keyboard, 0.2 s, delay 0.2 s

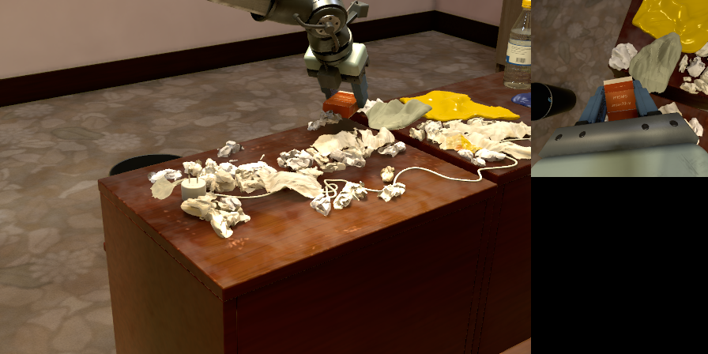R 146 422 1240, 27 81 52, 89 0 -46, 48. Camera 927, 0 43 91, 100 0 0

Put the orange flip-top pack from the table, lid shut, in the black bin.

> r7 x2
